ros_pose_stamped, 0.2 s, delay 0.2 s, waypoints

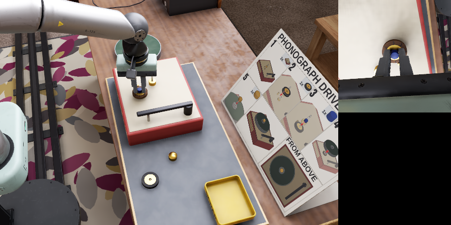R 535 22 901, 0 0 -100, -97 25 0, 14. Base. Camera 433 -662 1628, 17 61 -78, 96 -28 0
pose: {position: {x: 0.5353, y: 0.0220, z: 0.9012}, orientation: {x: -0.610, y: 0.792, z: 0.001, w: 0.001}}
gripper: {position: 0.0140}
base: {forward: 0.0000, left: 0.0000, turn_left: 0.000}

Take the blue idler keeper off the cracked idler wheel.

pose: {position: {x: 0.5353, y: 0.0220, z: 0.9212}, orientation: {x: -0.612, y: 0.791, z: 0.001, w: 0.002}}
gripper: {position: 0.0000}
base: {forward: 0.0000, left: 0.0005, turn_left: 0.000}
